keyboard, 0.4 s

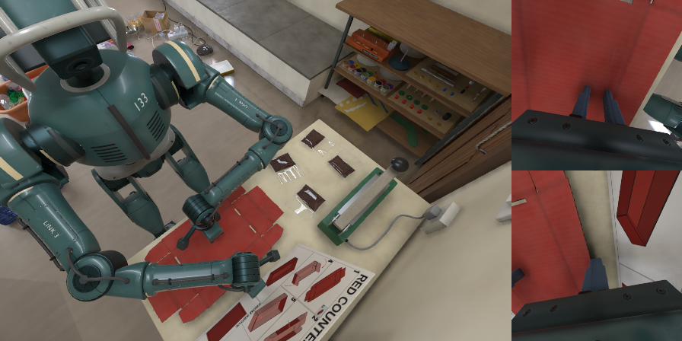R -13 752 63, -2 100 2, 67 3 -74, 0. L -130 764 200, 0 100 -1, -67 0 74, 25. Base. Camera 779, 2 87 49, 100 -3 0

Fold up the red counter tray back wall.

R> a15 r21 w17 i8 j8
